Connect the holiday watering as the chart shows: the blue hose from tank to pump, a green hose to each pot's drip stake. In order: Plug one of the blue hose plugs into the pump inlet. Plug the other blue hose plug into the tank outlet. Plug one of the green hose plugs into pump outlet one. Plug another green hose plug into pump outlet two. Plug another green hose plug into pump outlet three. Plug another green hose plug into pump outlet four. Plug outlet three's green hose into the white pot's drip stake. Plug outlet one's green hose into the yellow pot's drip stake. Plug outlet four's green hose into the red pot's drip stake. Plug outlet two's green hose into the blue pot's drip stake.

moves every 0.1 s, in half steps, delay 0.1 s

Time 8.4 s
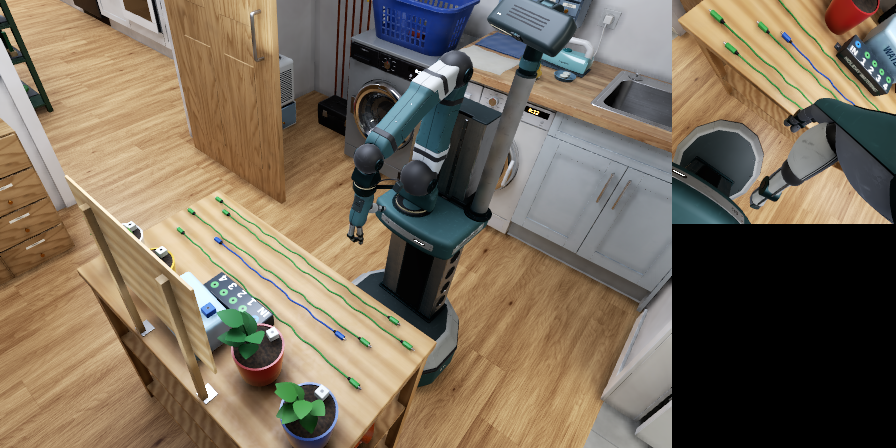C544 R535721484540582541442557442096t515488623i521606624m504606625e586627540

hold
B500500499
B500500495
B500500489
B500500482
B500500477
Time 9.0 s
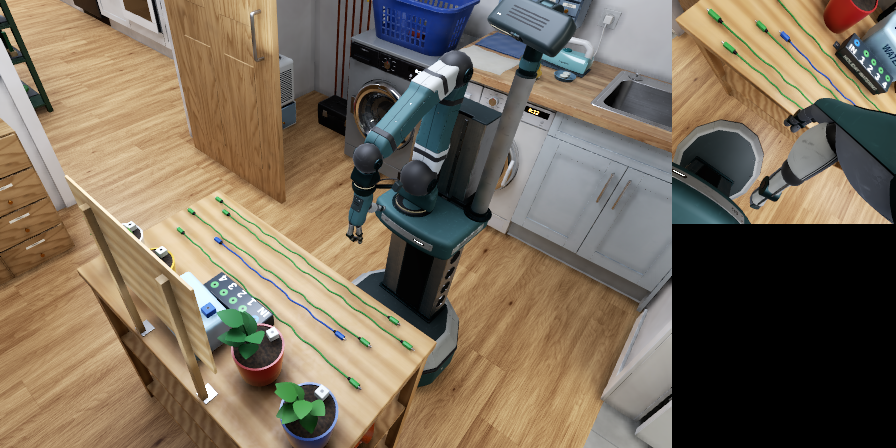C544 R534721485541582540441557443096t515488623i521606624m504606625e586627540

B500500472
B500500467
B500500461
B500500456
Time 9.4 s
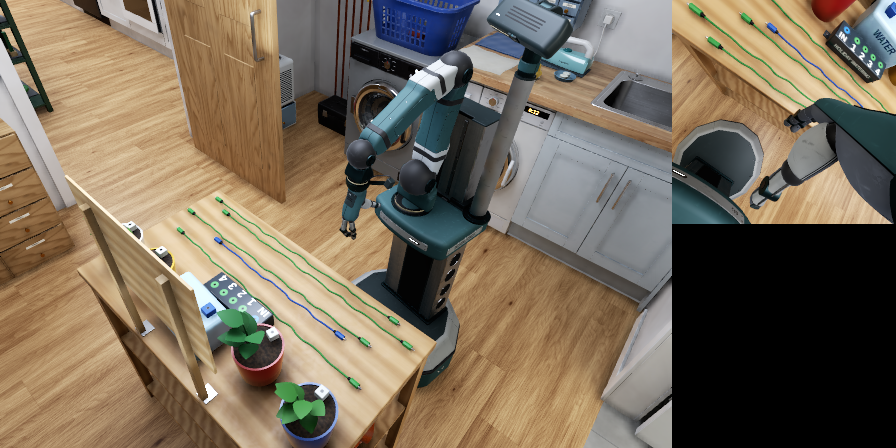C544 R530721489544582537437557448096t515488623i521606624m504606625e586627540

R499500502 B500500451
B500500447
B500500443
B500500439
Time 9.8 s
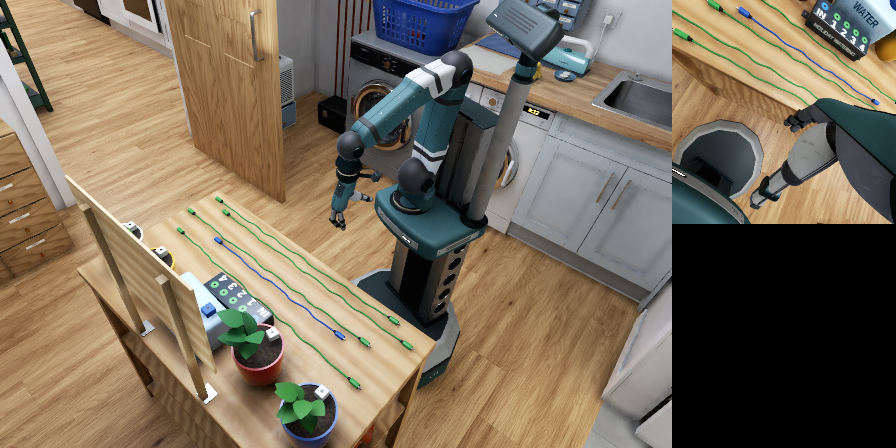C544 R524721496548582531431557456096t515488623i521606624m504606625e586627540

B500500434
B500500431
B500500427
B500500425
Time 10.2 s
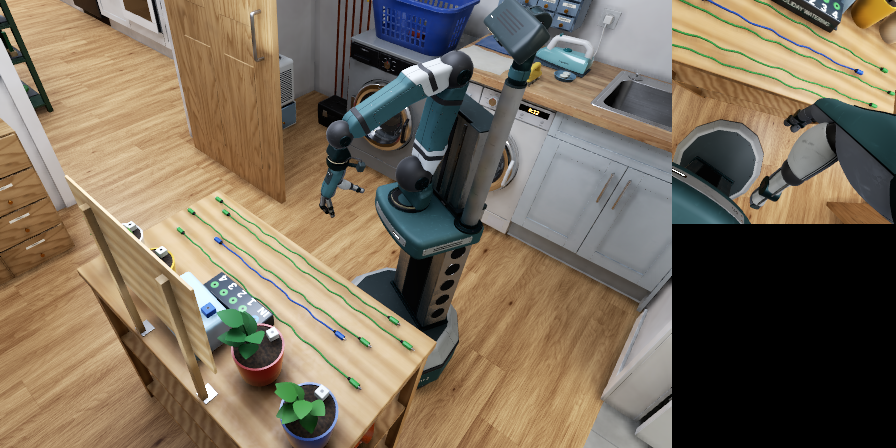C544 R517721510554582520423557471096t515488623i521606624m504606625e586627540

B500500422
B500500419
B500500417
R499500502 B500500415
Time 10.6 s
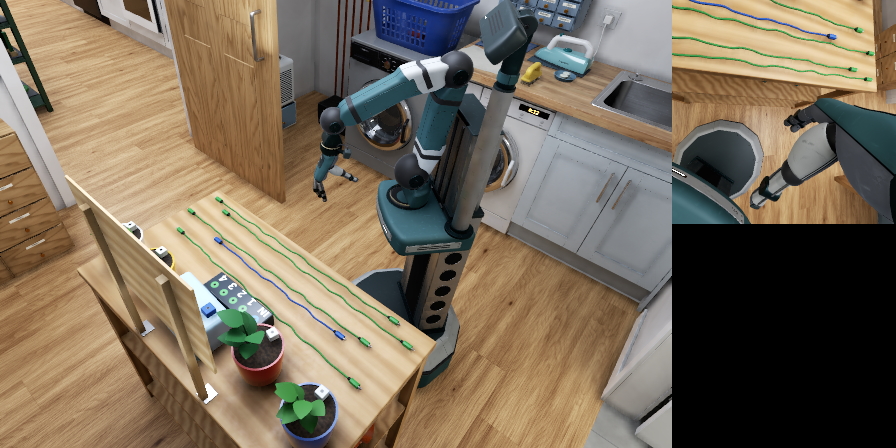C544 R512721524557582509419557487096t515488623i521606624m504606625e586627540

B500500414
B500500413
B500500412
B500500412
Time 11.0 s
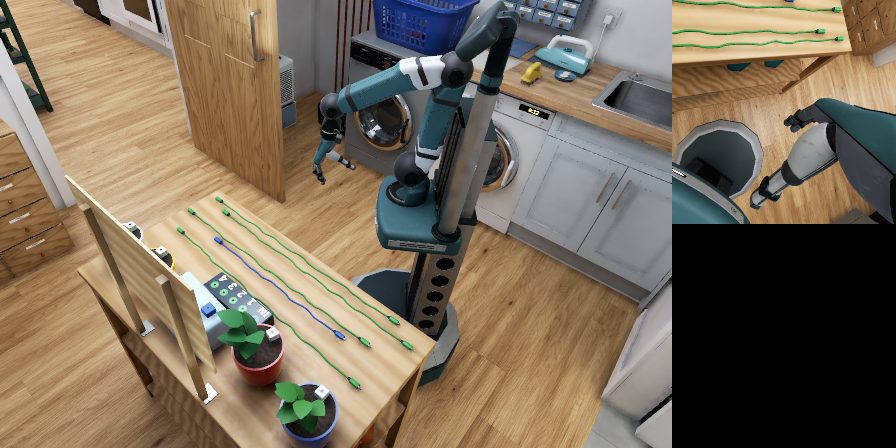C544 R511721543557582494418557508096t515488623i521606624m504606625e586627539

B500500413
B500500413
B500500413
B500500415
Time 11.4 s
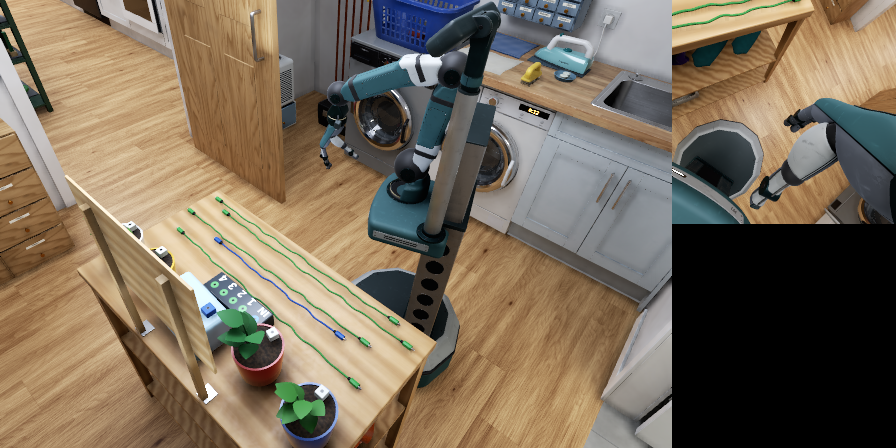C544 R515721565553582478424557531096t515488623i521606624m504606625e586627539

B500500416
B500500418
B500500420
B500500423
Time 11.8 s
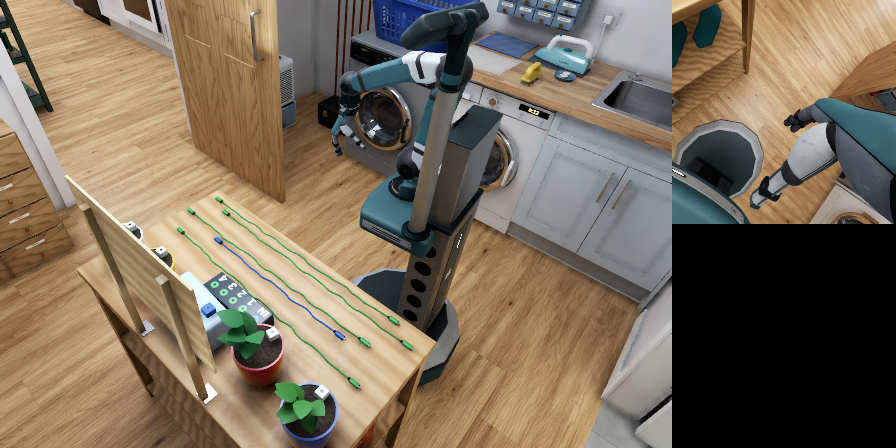C544 R522721580547582467433557547096t515488623i521606624m504606625e586627539

B500500426
B500500430
B500500433
B500500437
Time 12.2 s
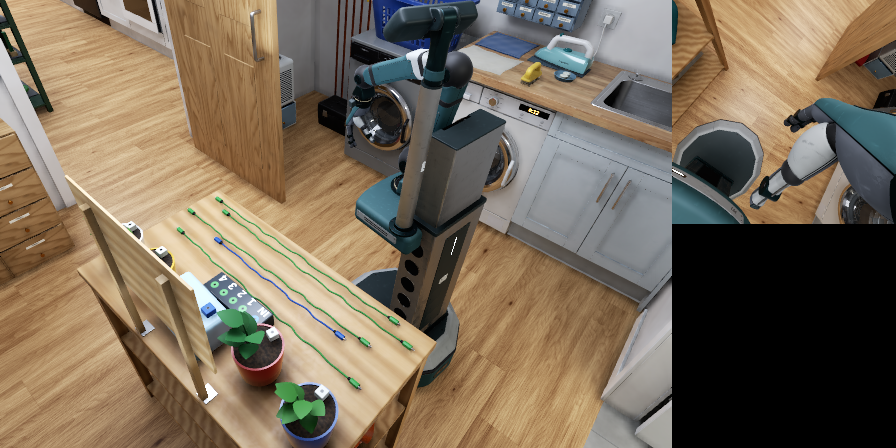C544 R533721593538582457445557561096t515488623i521606624m504606625e586627539

B500500441
R498500499 B500500445
B500500449
B500500454
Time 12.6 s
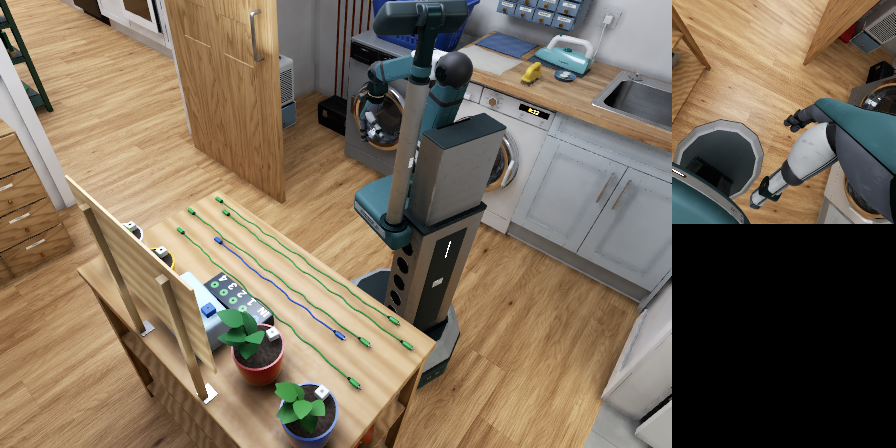C544 R545721602529582450459557571096t515488623i521606624m504606625e585627539

B500500460
B500500465
B500500470
B500500475
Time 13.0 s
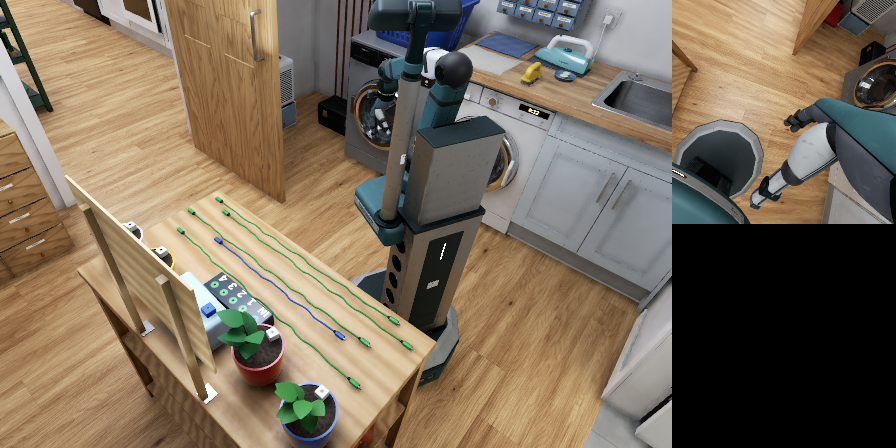C544 R553721607522582447468557575096t515488623i521606624m504606625e585627539

B500500481
B500500486
B500500492
hold
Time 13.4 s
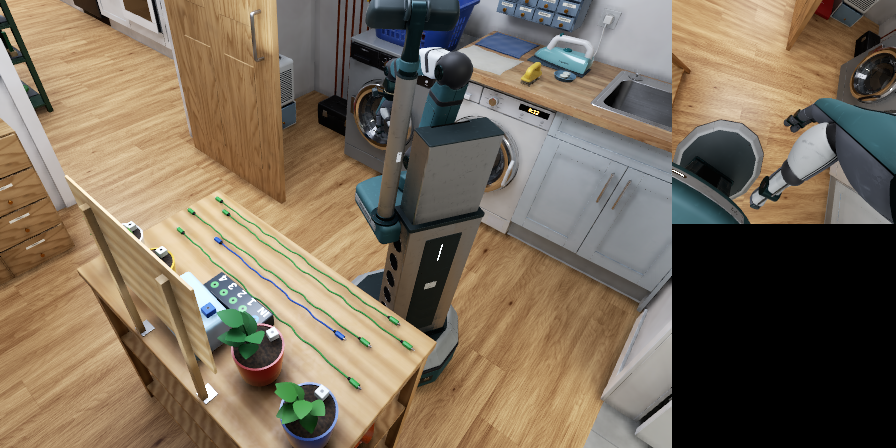C544 R556721609519582446472557577096t515488623i521606624m504606625e585627539

B501500505
B503500514
B504500524
R498500499 B506500532
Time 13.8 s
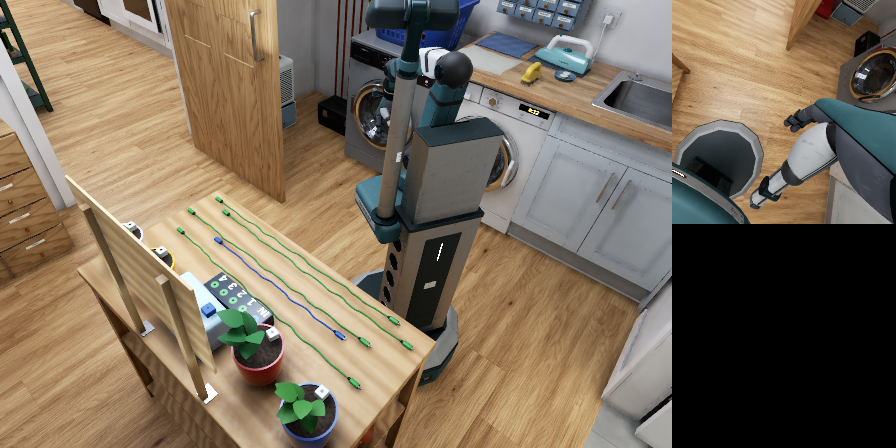C544 R556721609520582446472557577096t515488623i521606624m504606625e585627539

B508500540
B509500547
B510501554
B511501561
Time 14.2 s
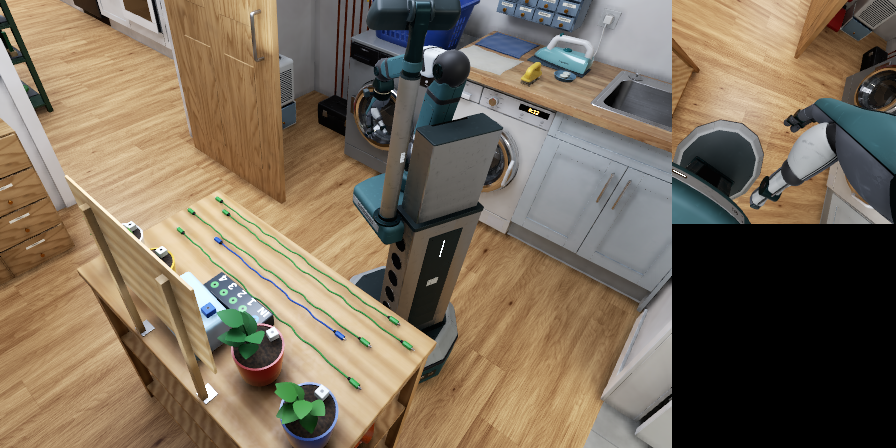C544 R548721608525582448465557574096t515488623i521606624m504606625e584627542

B513501566
R498500499 B514501571
B515501576
B515501579
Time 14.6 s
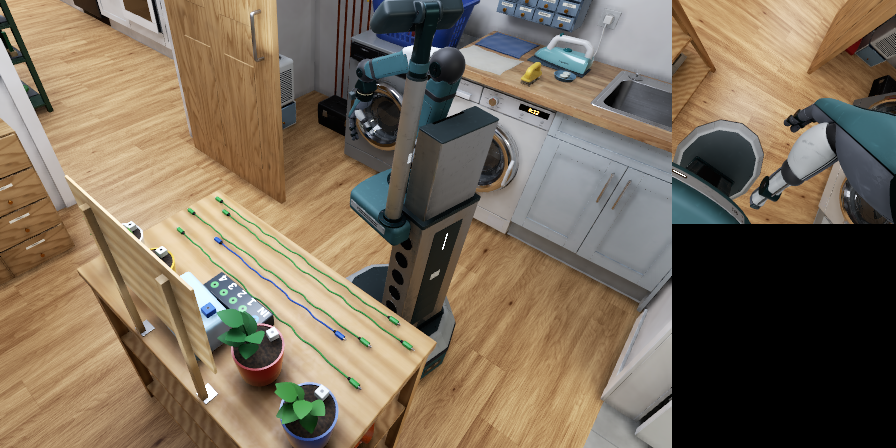C544 R532721604535582455450557565096t515488623i521606624m504606625e582627546

B516501581
B516501583
B516501584
B516501584
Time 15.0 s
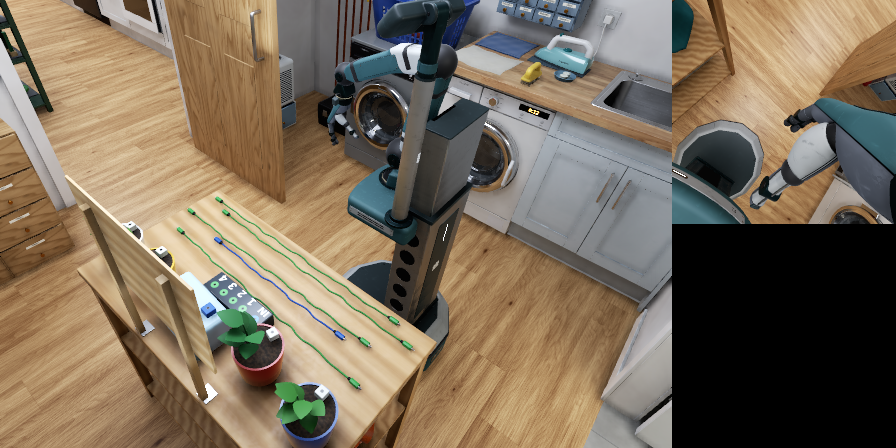C544 R515721595545582464436557551096t515488623i521606624m504606625e577627552

B516501583
B515501580
B515501577
B514501573
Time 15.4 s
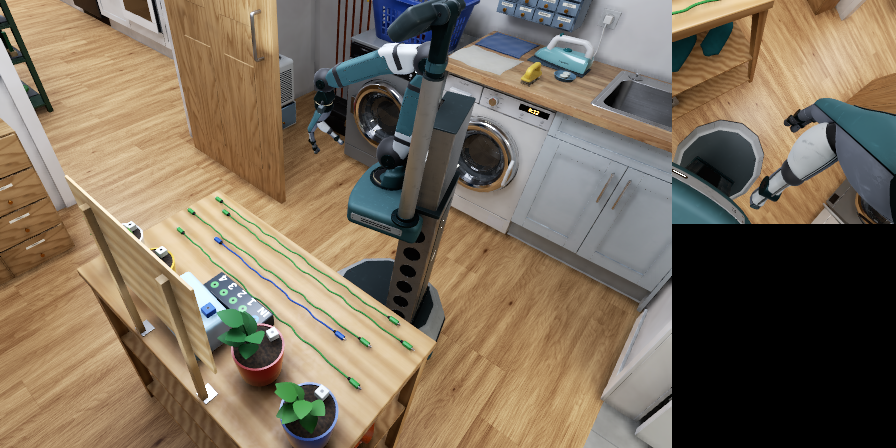C544 R501721583552582476425557534096t515488623i521606624m504606625e571627555

B513501569
B512501563
B511501557
B510501549
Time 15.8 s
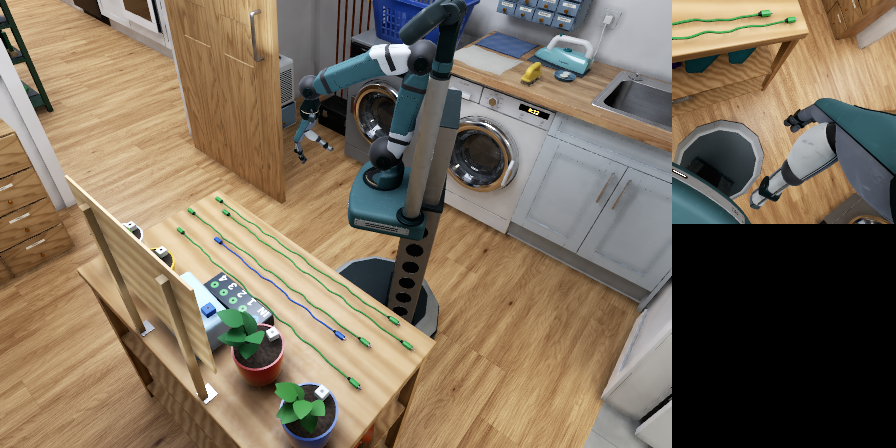C544 R492721571556582486420557519096t515488623i521606624m504606625e566627557

B508501542
B507501534
B505501526
R499500502 B503501517
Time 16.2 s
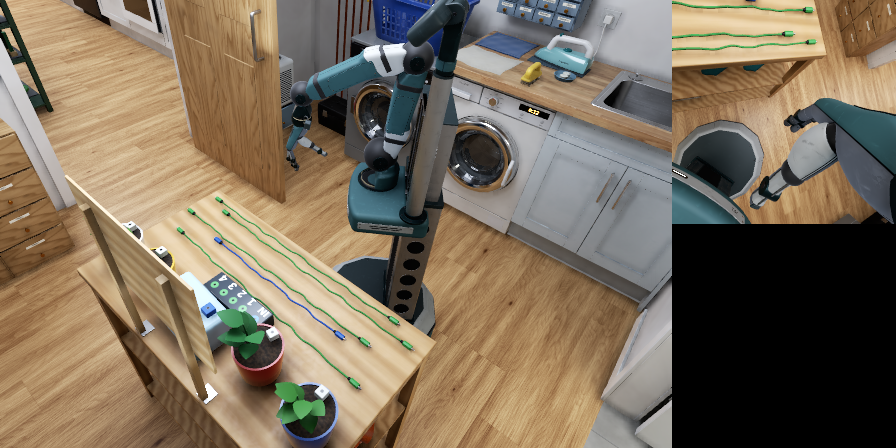C544 R487721560557582495418557507096t515488623i521606624m504606625e562627558

B501501509
hold
hold
hold
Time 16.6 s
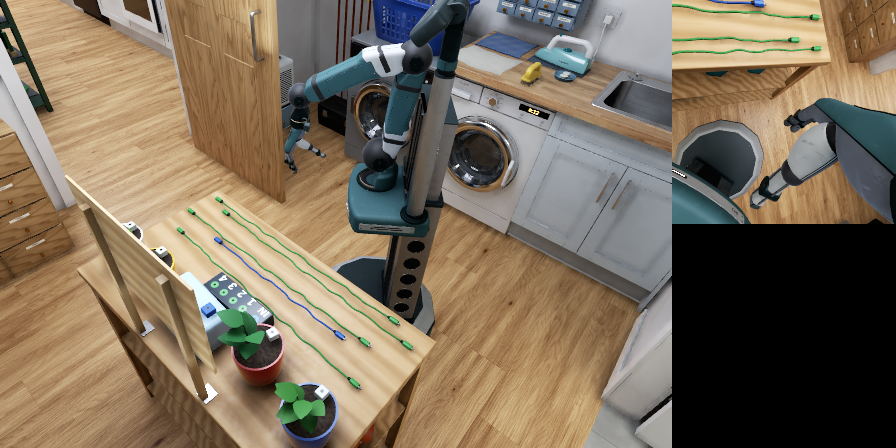C544 R486721558557582497418557504096t515488623i521606624m504606625e562627558

Rm500498500
Ri498500500m500481499
Ri496500500m500456485
Ri495500500m501445462
Rm502459456
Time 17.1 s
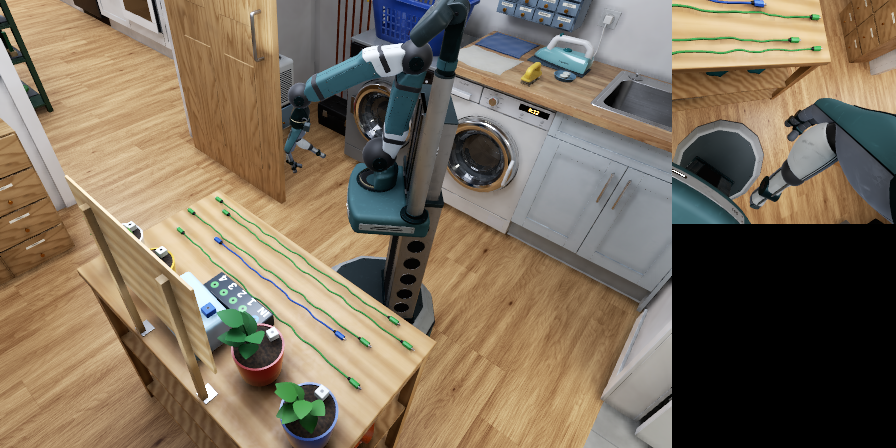C544 R486721558557582497418557504086t515488623i518605624m504573617e562627558

Ri498500500
Rm501496487
Rm501499493
Rt500501500i499499500m500500495
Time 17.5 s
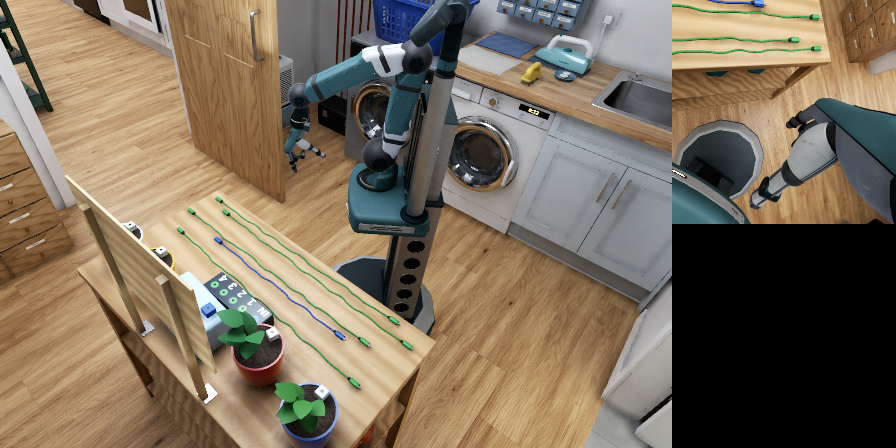C544 R486721558557582497418557504072t515488623i516605624m506544579e562627558

R482500497499496502500t500511501i499489501
R454500493501492504500t500514501
R424500489500486506500t500514499i500486496
R403500483502482509500t500511493i500487489
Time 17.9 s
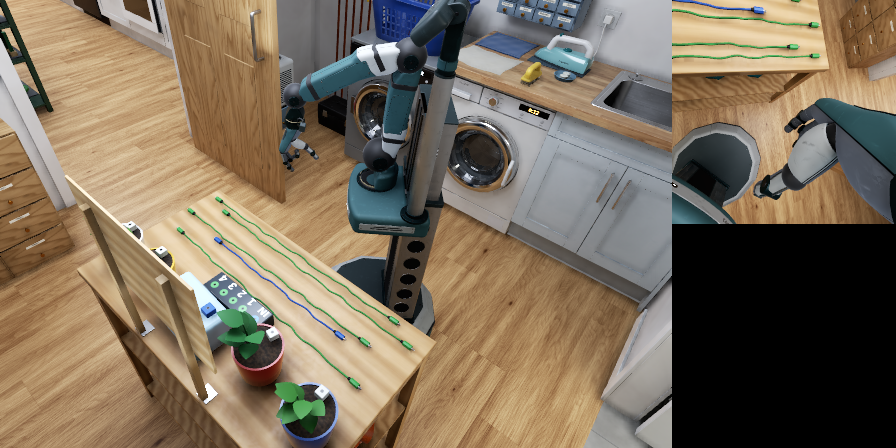C544 R479721557556583499417556501055t515499624i515594625m506544574e558627559

R392500477501480511500t500513485i501486483
R391500473501480513500t500511485i501489487
R392500469500478515500t501511489i502490493
R393502465502476515500t501510495i501490499
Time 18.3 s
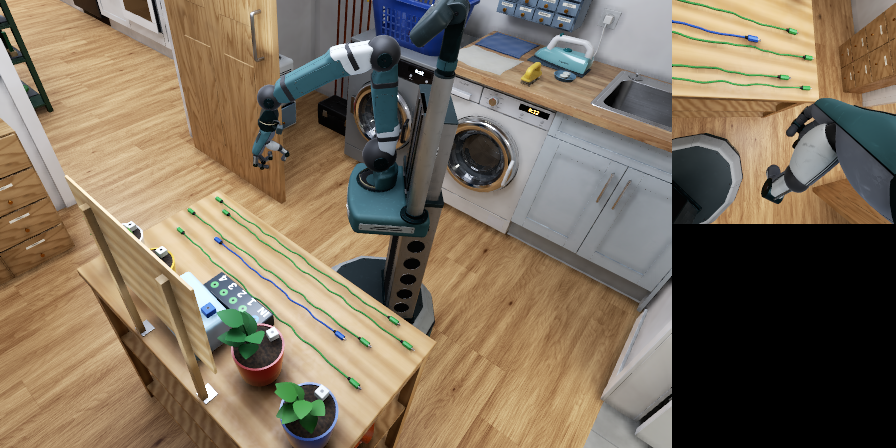C544 R456721553549587508414550489030t516515610i516576608m506544574e539626559

R395504461502476515500t501508498i501495500
R396504456501476517500t500503499i500495500
R398506448501474519500
R404508443503472520500i500498500
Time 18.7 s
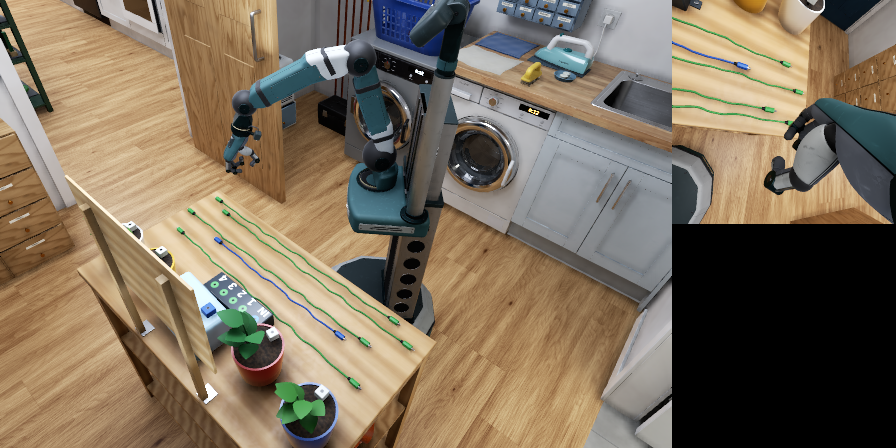C544 R436722546539591516413542476018t517523607i517569608m506544574e522629557

R412508437502470521500t501503500
R424508432502468521500
R441508431504468524500t500499500i500499500
R457506432504468524500t500502499i501495498m500500499
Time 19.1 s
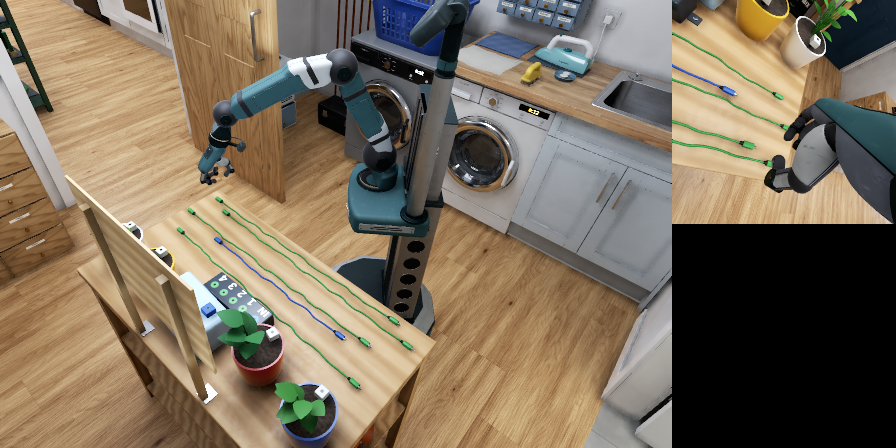C544 R415724532520595525416530455015t517525606i517568608m506544574e509634552

R478502433504468524500t500501500i500499500m501500500
R495502436504468524500t500504499i500497499m500500499
R511512439504468524500t500501501i499502501m500500501
R521528442504468524500i500502500
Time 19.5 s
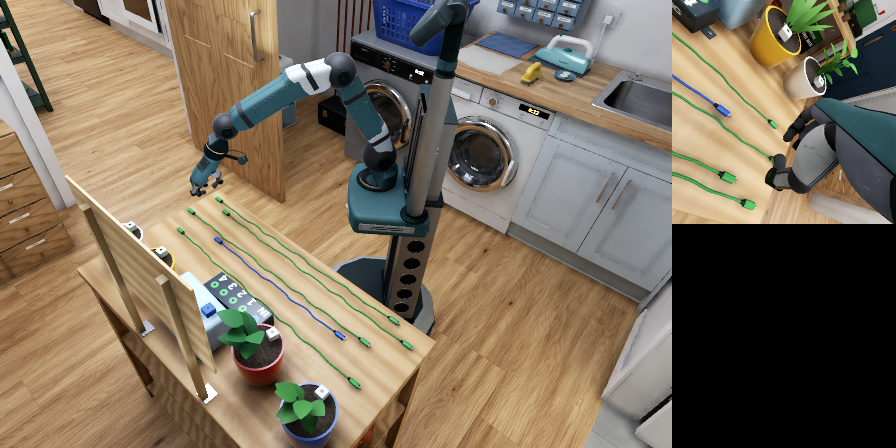C544 R410725519497595530425518436012t517527606i518565607m506543573e508635548

R524548445504468524500
R524564445504470524500
R527576443503470526500
R529580444503470526500
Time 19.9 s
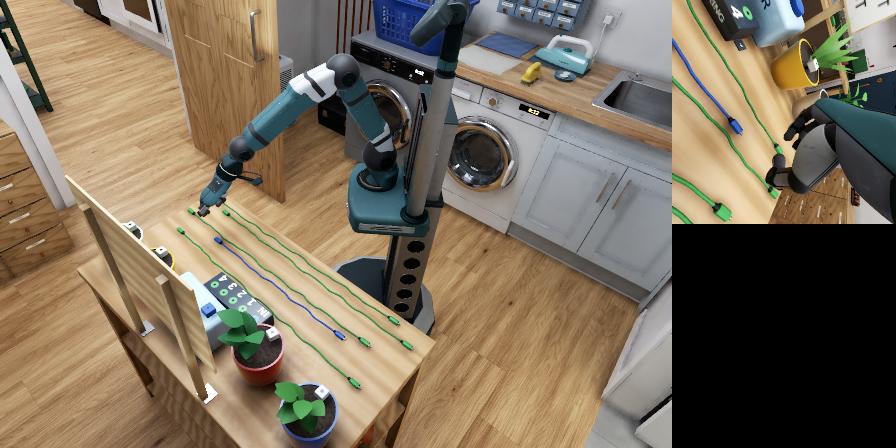C544 R414736508473592530439508421013t517527607i517567608m506543575e510635545

R529570450504472524500
R527552456503476520500
R523532463501482517500
R517518471502486513500
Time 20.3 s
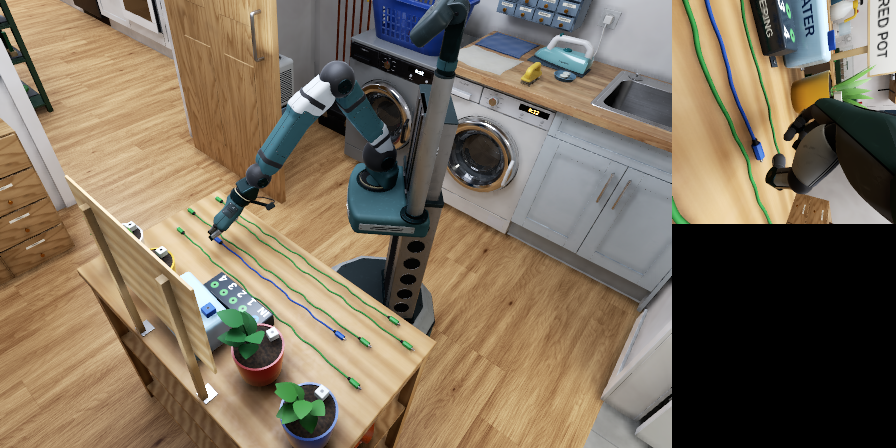C544 R418748499455585526453502412013t517527607i517567607m506543575e507638540

R511508482502490509500
hold
hold
R501500498
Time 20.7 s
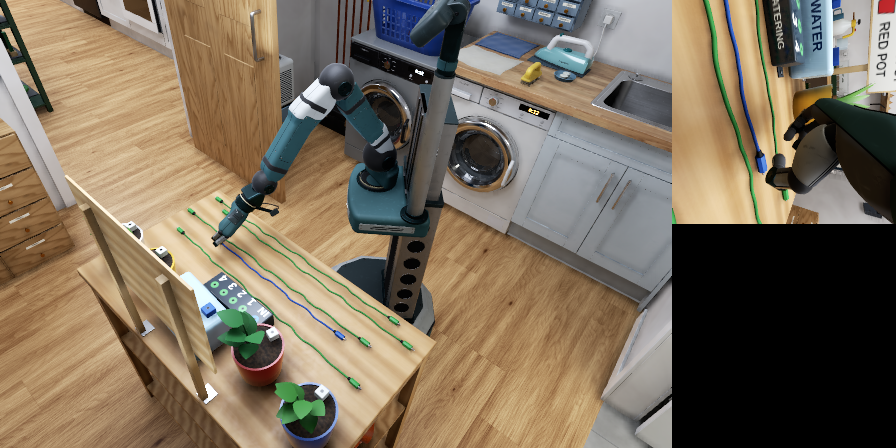C544 R420751494447582523460500409013t517527607i517567607m506543575e507638538

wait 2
R495510503500502500500
R490522507
R487528509500504500500
R487528511
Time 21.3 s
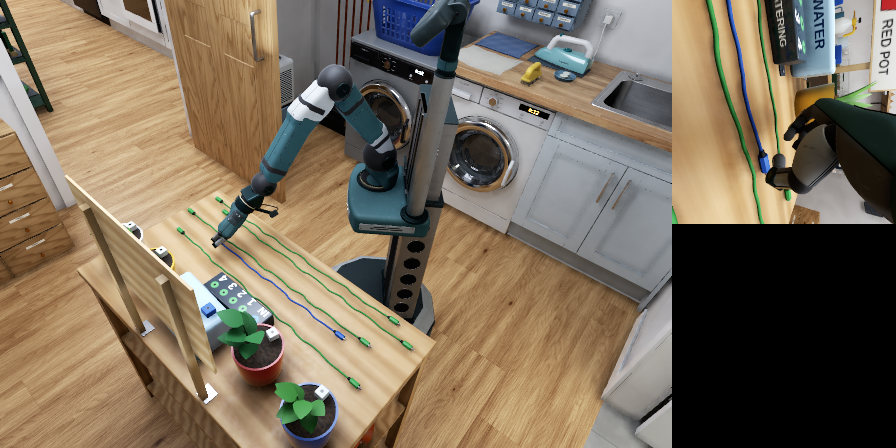C544 R419753495448582524459500409013t517527607i517567607m506543575e505640537

R487524511500504500500
R487522509
R487516501
R490510493
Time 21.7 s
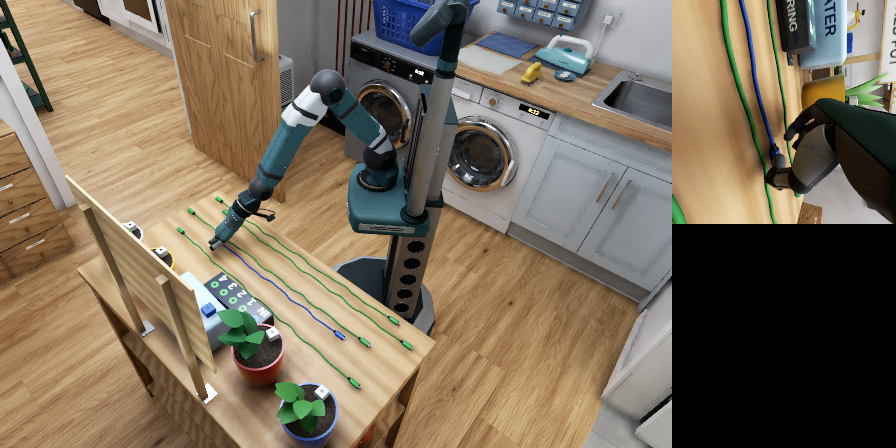C544 R416758497448582525457500410013t517527607i517567607m506543575e500643536

R491504489
R495504490500498500500
R498506493
R499506496
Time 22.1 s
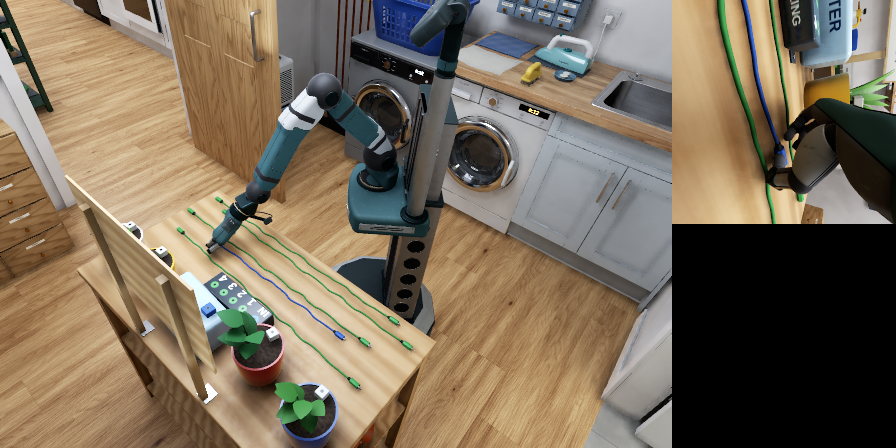C544 R414760495448582525457500410013t517527607i517567607m506543575e498645534

hold
hold
hold
Rt500506499i500495500
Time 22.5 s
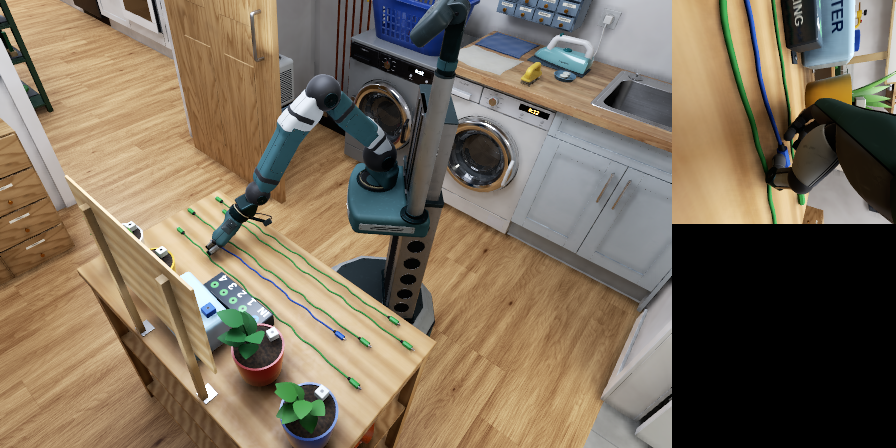C544 R414761495448582524457500409013t517527607i517567607m506543575e498645534

hold
hold
Rt501502500i501495500
Ri501495500
